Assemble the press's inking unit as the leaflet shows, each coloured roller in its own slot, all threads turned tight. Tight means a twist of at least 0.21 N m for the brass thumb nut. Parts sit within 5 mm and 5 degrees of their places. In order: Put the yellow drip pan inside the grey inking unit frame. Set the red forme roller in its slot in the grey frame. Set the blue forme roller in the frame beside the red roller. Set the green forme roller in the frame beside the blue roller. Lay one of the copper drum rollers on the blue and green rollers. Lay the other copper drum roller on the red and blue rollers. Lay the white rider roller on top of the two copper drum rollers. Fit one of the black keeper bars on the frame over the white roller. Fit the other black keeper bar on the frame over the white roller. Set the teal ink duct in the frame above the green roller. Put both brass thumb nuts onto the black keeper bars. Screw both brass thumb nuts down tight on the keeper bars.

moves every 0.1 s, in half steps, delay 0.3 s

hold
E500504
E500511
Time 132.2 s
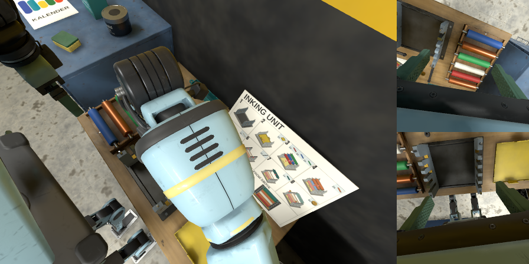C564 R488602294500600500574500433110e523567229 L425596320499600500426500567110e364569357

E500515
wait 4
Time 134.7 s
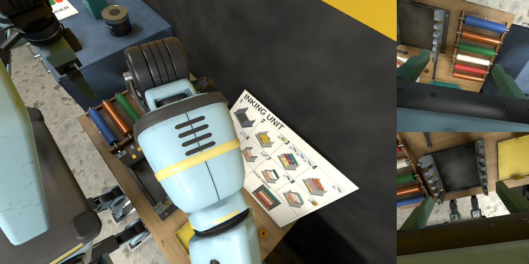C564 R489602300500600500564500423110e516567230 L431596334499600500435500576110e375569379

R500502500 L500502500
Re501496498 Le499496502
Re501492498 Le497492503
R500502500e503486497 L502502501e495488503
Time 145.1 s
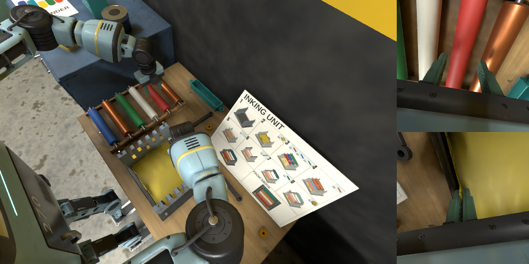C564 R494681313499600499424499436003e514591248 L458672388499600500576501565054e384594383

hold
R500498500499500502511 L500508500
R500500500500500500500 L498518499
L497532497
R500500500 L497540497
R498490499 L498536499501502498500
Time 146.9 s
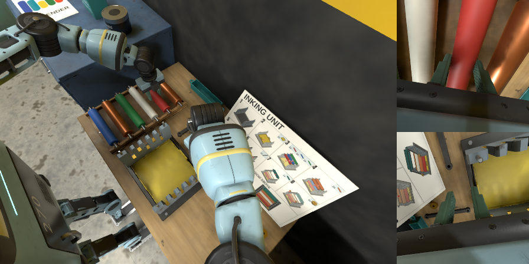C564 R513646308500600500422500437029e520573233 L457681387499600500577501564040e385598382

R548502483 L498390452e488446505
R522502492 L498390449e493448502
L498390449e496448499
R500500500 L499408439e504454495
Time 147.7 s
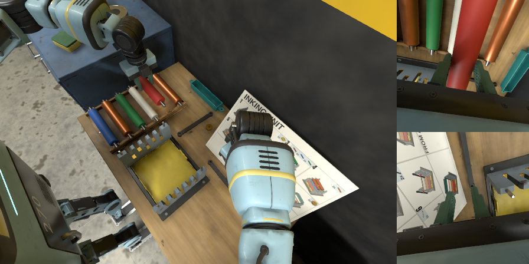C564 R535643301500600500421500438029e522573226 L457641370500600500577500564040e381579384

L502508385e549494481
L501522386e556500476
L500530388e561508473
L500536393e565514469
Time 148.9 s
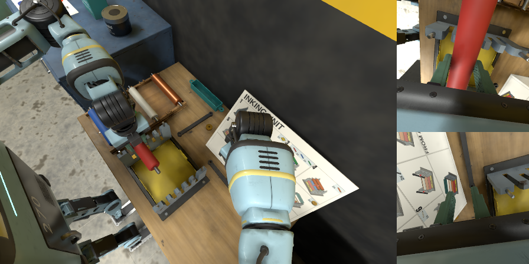C564 R535643301500600500421500438029e522574226 L457647311500600500577500564040e409579371

L500496500
L504494493
L507490480
L513484459
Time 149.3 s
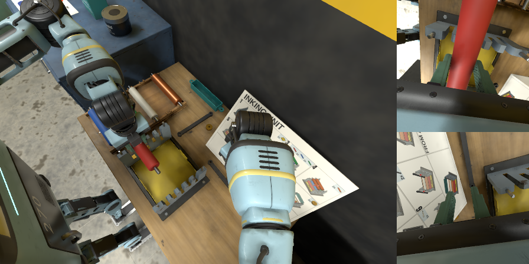C564 R535643301500600500421500438029e522574226 L457647311500600500577500564040e409579371

L520476436
L524476424
L524486424e550490446
L519510440497498500500e540502455
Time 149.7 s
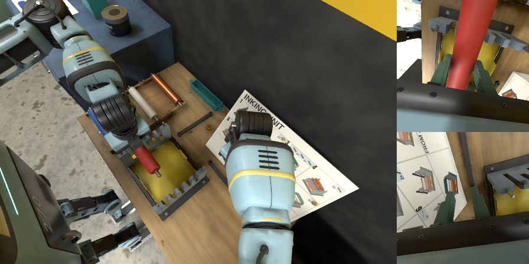C564 R535643301500600500421500438029e522574226 L459645304500600500577501564040e416578365

L511540465
L503562487
L501564498
L500568500
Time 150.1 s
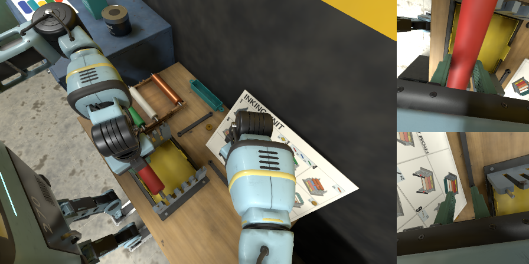C564 R535642301500600500421500438029e522573226 L464643291500600500576501564040e424577357

L500574500
L500574500e506538490
L502568501
L500548500
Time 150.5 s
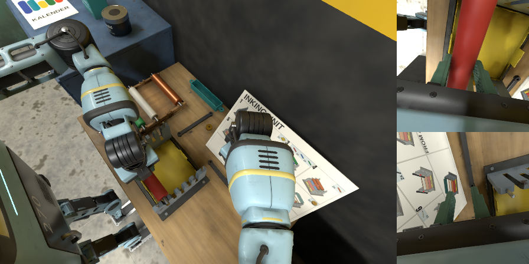C564 R535643301500600500421500438029e522574226 L464658289499600499576501565040e426586355

L499530502
L500514503
hold
hold
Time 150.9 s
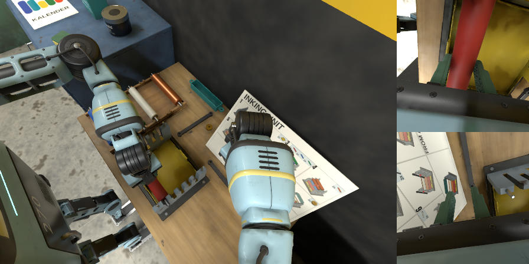C564 R535643301500600500421500438029e522574226 L464673289499600499577501564040e427594353

hold
L500498500500500500500
hold
hold
hold
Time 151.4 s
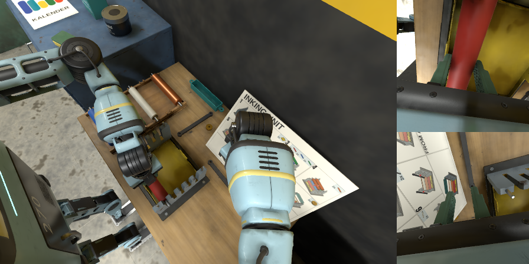C564 R535643301500600500421500438029e522574226 L464675289499600500577501564039e427595353

L500498500498500499510
L500498500498500499506
hold
hold
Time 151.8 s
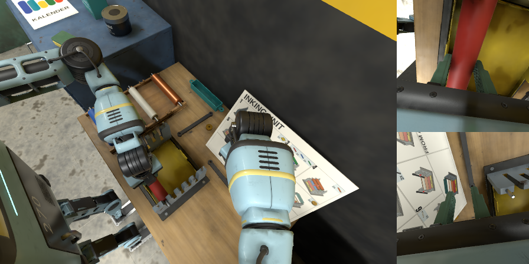C564 R535643301500600500421500438029e522574226 L464675289499600500577501564040e427595352

L499496502
L497484503
L492464509500500500509
L479438519
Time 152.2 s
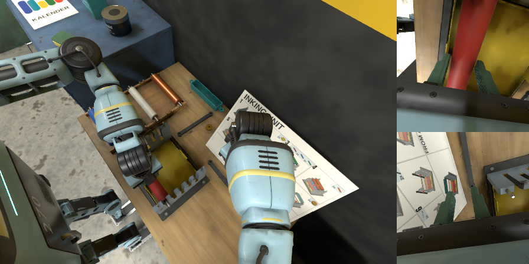C564 R535643301500600500421500438029e522574226 L464674289499600499577501564045e427595353

L467414530
L458402538e459434546
L453400544e449432549
L448406550500500500500e438440550
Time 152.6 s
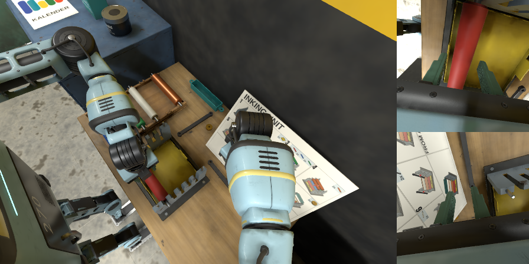C564 R535643301500600500421500438029e522574226 L461664292499600499577501564054e425591356

L441428555e428454552
L433462564
L427498572502500501500
L424532575
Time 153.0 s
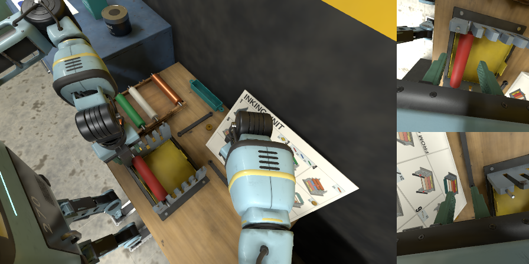C564 R535643301500600500421500438029e522574226 L450643302500600499576501564054e413577367

L426554573
L427566572
L428570570e391536531
L428570570e386532522
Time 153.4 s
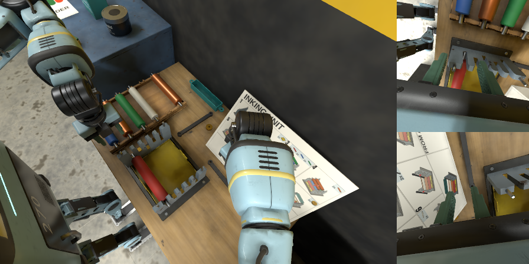C564 R535643301500600500421500438029e522574226 L434645318500600499576501564054e393576379

L430568569e383534512
L432566569501498498500e385530500
L440560559e401522493
L457542542
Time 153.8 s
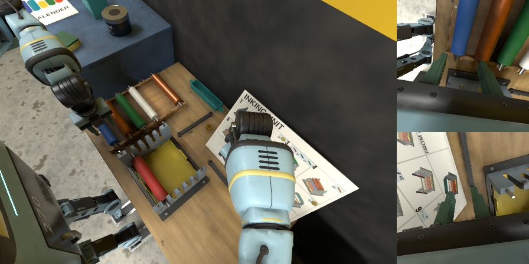C564 R535643301500600500421500438029e522574226 L418660333500600499577501564054e368585386

L477524525
L491510511
hold
hold
